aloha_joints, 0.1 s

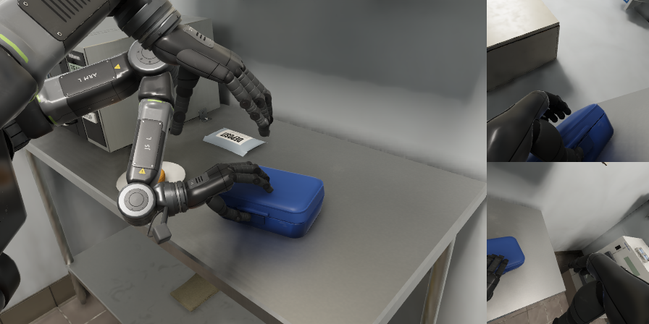R joints 130 18 -86 88 -92 93 -110, 486 -14 301, 0 0 -100, 100 0 0, 96, tips 15 -12 123, 21 106 124, 4 106 125, -13 107 122, -28 104 102. L joints 111 21 -133 124 9 -109 132, 529 136 69, 76 21 -61, -59 -16 -79, 58, tips 15 -11 124, 21 -83 126, 4 -83 125, -12 -84 122, -27 -86 110. Torso joints 250. Camera 527 -528 522, -2 88 -48, 100 -1 -6
[1.931, 0.363, -2.324, 2.166, 0.159, -1.903, 2.311, 0.60, 0.015, -0.011, 0.124, 0.021, -0.083, 0.126, 0.004, -0.083, 0.125, -0.012, -0.084, 0.122, -0.027, -0.086, 0.110, 2.263, 0.317, -1.505, 1.538, -1.602, 1.627, -1.922, 1.00, 0.015, -0.012, 0.123, 0.021, 0.106, 0.124, 0.004, 0.106, 0.125, -0.013, 0.107, 0.122, -0.028, 0.104, 0.102, 0.250]

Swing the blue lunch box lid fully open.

[1.965, 0.371, -2.316, 2.182, 0.182, -1.894, 2.302, 0.60, 0.015, -0.010, 0.124, 0.021, -0.084, 0.126, 0.004, -0.083, 0.125, -0.012, -0.084, 0.122, -0.027, -0.086, 0.110, 2.265, 0.316, -1.504, 1.537, -1.601, 1.628, -1.923, 1.00, 0.015, -0.012, 0.123, 0.021, 0.106, 0.124, 0.004, 0.106, 0.125, -0.013, 0.107, 0.122, -0.028, 0.104, 0.102, 0.249]
